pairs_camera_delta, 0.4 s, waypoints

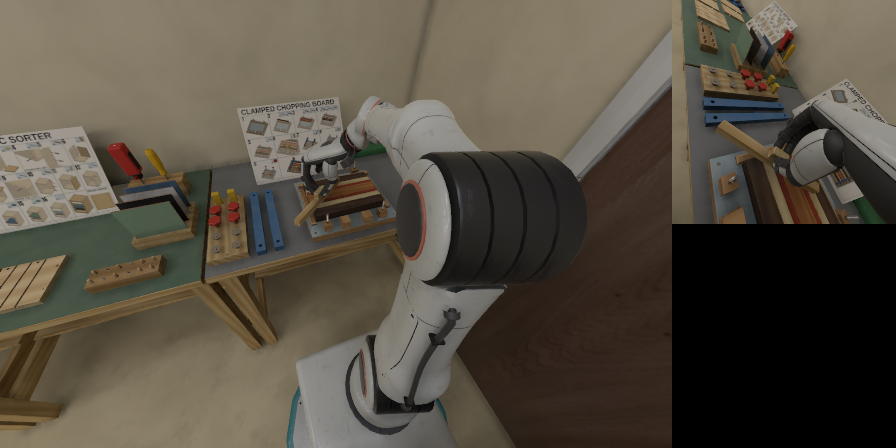R -54 -111 733, -7 65 76, -88 -39 25, 12, tips 22 52 175, 34 85 177, 9 85 177, -14 60 79, -31 60 73. Base. Head -19 47. Camera 595, 0 -68 -73

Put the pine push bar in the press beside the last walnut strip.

position x=+76 y=+0 z=-16 rotation rx=-0.2 ry=+19.7 rz=+20.6 grip=-12 thumb thumb_x=+4 thumb_y=+35 thumb_z=-15 index index_x=-3 index_y=-17 index_z=-7 middle middle_x=-1 middle_y=-18 middle_z=-8 ring ring_x=+0 ring_y=+0 ring_z=+0 little little_x=+1 little_y=+0 little_z=+0 | base forward=+0 left=+0 turn_left=+0.0
